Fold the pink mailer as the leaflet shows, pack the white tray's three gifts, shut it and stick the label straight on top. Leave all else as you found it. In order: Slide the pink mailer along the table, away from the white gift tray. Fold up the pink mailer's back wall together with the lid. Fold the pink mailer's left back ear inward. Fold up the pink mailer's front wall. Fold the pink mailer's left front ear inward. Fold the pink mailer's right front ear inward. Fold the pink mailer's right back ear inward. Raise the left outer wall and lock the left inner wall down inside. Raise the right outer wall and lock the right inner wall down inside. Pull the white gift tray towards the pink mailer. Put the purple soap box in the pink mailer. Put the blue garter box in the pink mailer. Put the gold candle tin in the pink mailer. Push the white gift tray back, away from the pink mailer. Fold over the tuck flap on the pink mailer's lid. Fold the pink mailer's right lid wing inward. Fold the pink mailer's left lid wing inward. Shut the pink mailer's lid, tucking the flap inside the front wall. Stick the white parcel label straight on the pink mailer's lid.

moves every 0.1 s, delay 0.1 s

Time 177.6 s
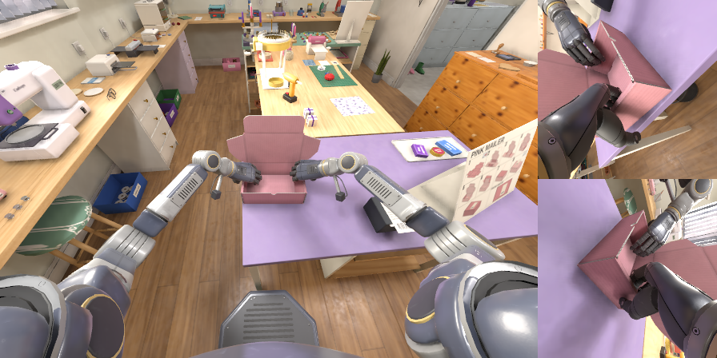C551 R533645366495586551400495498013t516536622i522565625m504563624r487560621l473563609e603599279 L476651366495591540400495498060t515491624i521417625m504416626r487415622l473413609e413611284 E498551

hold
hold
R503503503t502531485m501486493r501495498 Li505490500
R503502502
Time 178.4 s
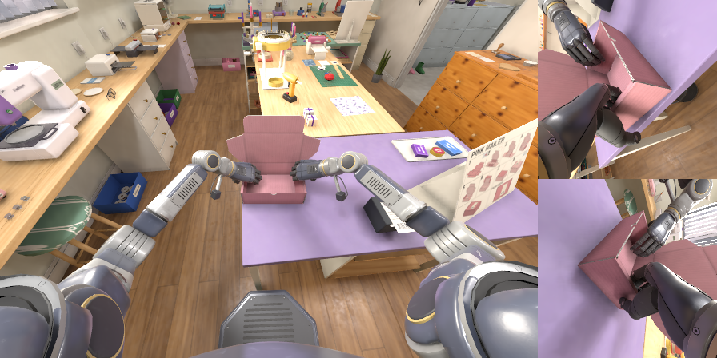C551 R533644366495586550400495498012t516536622i521564625m504562624r487560621l473563609e603599279 L476651366495591540400495499060t515491624i521417625m504416626r487415622l473413609e413611284 E498551

Rt502531485i499477491m501485493l500497500
hold
R500499501t501529486m501486493r501495499l500497500
Li505488500
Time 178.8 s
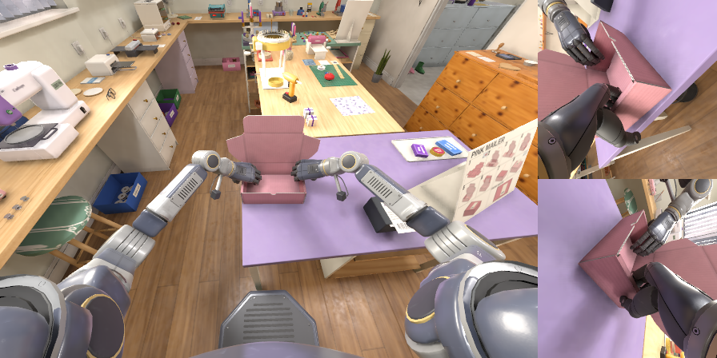C551 R533644366495586550400496498003t517539622i524557624m504558622r488558620l473560609e603599279 L476651366494591540400495499060t515491624i521417625m504416626r487415622l473413609e413611284 E498551

Rt500531485l500498500
hold
Rt499528486i496484493
R500502501503498502500t498521491i496488495m499489494r500496499l501498499
R500504502505497504500t496514495i496491497m499491495r500497499 Li505488500
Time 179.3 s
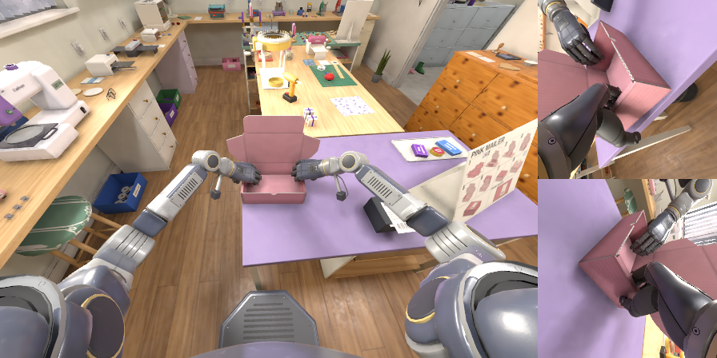C551 R533644366495586551400496497004t517539623i524557624m506557623r488558621l473559609e603599279 L476651366494591540400495499060t515491624i521417625m504416626r487415622l473413609e413611284 E498551

R500506502506496506500t497511496i497494498m499493497
R500508502506496506500t498509497i499496499m500495498l501500500 Li505487500
R499509503506496505500t499508497i500497499m500496499r500498499
R499510503505496505500t500507498i500498499m500497499r500499500
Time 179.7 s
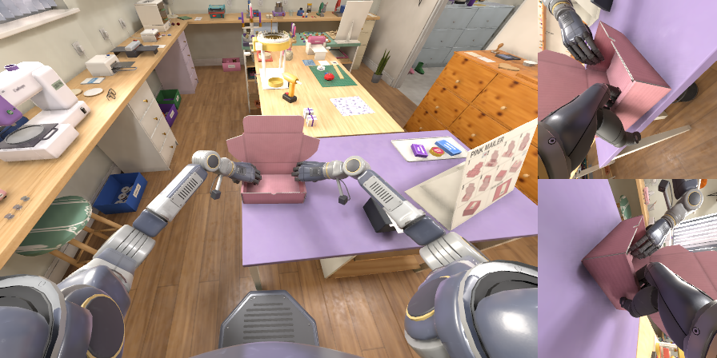C551 R533645367485580558401488491005t515537623i521557624m504557623r488558621l473559609e601605275 L475651366494591540400494498060t515491624i521416625m504416626r487415622l473413609e413611284 E498551

R498510503505496506500t500507498m500498499
R498510503505497506500t501506499i500499500m500499500l500501500
R498511503504497504500
R497512502502498502500i500500501
